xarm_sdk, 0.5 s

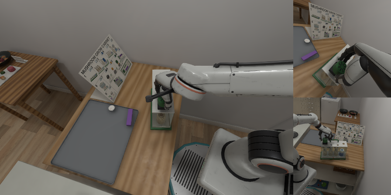R 481 -12 275, -2 -1 -100, 73 -68 -1, 66, tips 21 22 177, 34 110 178, 9 110 177, -14 57 94, -30 55 84. Base. Camera 341 312 791, 34 -46 -82, -83 -55 -4
arm.set_servo_cartesian([480.7, -12.5, 274.5, -179.4, 1.4, 46.8])
arm.set_gripper_position(411)
arm.move_thumb(21.2, 22.5, 176.7)
arm.move_index(34.3, 109.7, 177.7)
arm.move_middle(9.2, 109.6, 177.3)
arm.move_ring(-13.9, 56.8, 93.8)
arm.move_little(-30.1, 55.3, 84.4)
base.move(0.0, 0.0, 0.0)

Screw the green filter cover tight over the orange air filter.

arm.set_servo_cartesian([480.0, -9.9, 276.0, -179.4, 0.4, 77.2])
arm.set_gripper_position(410)
arm.move_thumb(21.1, 22.6, 176.7)
arm.move_middle(9.2, 109.4, 177.3)
arm.move_ring(-13.9, 56.7, 93.8)
arm.move_little(-30.5, 55.3, 84.4)
